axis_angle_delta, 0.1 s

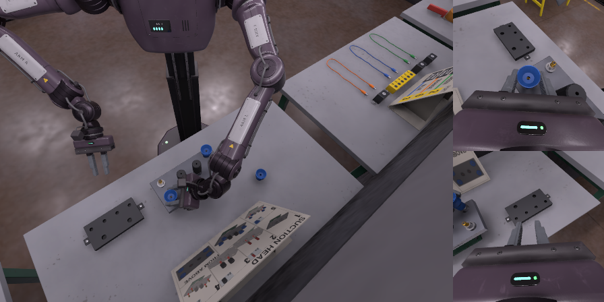R 476 -292 159, 74 3 -68, 4 -100 0, 26. L 582 -61 128, -11 -77 -63, -99 14 0, 44. Base. Camera 843 54 923, -47 12 -88, 13 99 6

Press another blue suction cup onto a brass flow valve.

right position: 0.0 0.0 0.0
left position: 0.0 0.0 -0.9; rotation: 0.52 -0.43 0.74 0.2; gripper: 3.4
base: 0.0 0.0 0.0
